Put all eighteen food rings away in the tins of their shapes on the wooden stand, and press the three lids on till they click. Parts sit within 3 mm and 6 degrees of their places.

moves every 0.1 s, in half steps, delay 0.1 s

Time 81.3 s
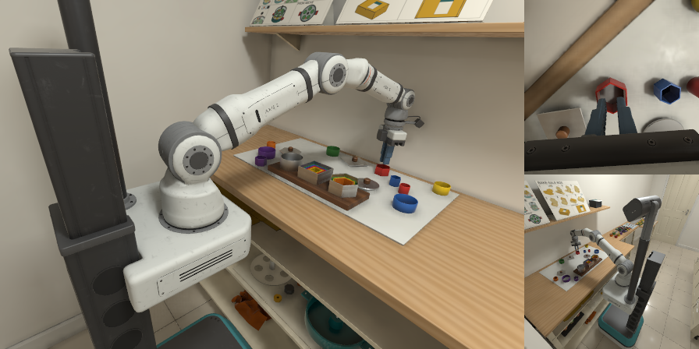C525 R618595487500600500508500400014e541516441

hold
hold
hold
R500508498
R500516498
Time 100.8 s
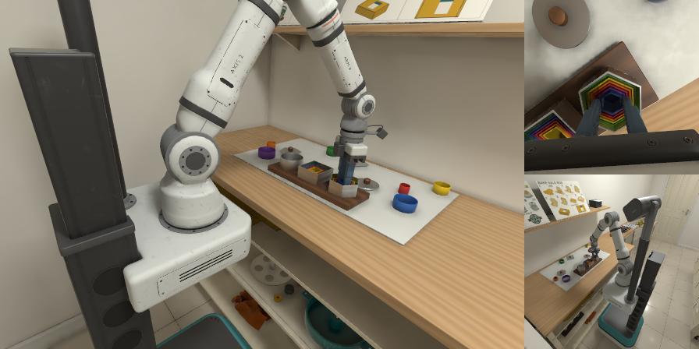C525 R567593440500600500517500401031e507468413

hold
hold
R500500498500498500510
R500500500500498500505
hold
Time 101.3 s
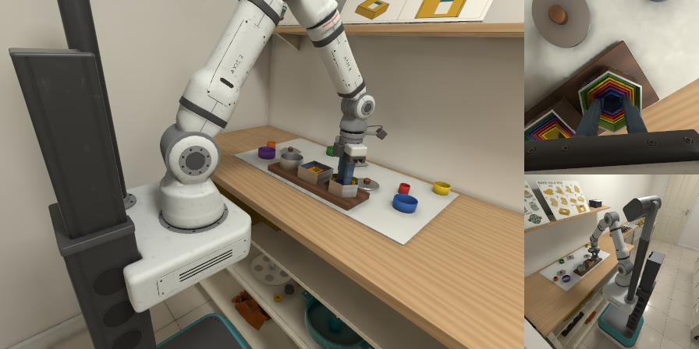C525 R567593440500600500518500402031e507468414

R500498500
hold
hold
hold
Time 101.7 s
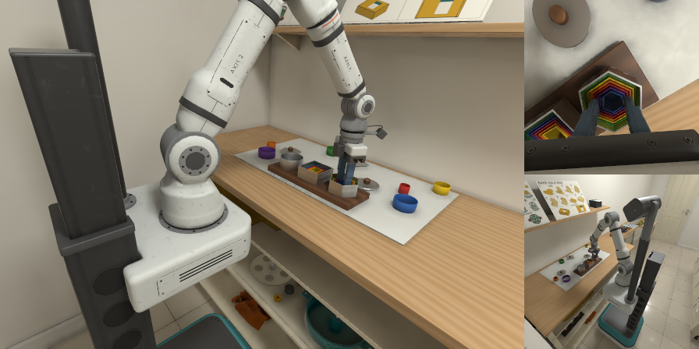C525 R567593440500600500518500402036e507468414

hold
R498486502
R495472507
R478472531500496500500
R461482557500492500500
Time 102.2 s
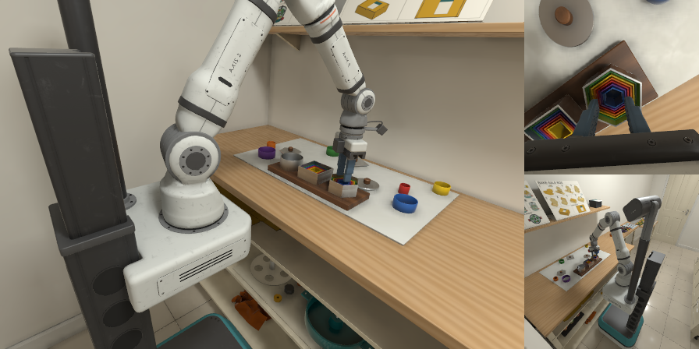C525 R566589441500600500518500402036e505467413

R446490576500490500500
R440492584500486502500
R438494586500484502500
R438498588502484500500
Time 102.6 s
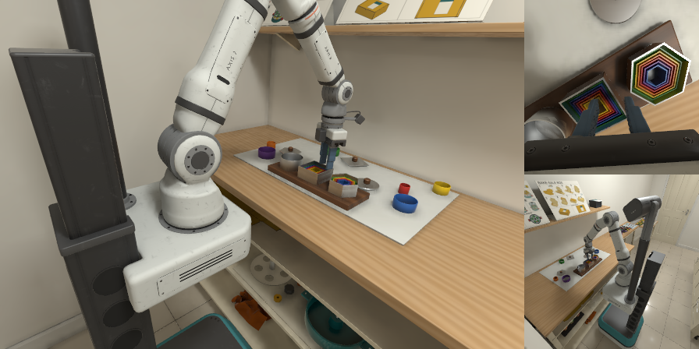C525 R554587458500600499527499404036e499465418

R438500588502482500500
R438500588500482502500
R438500588500482502500
R438500588502482500500
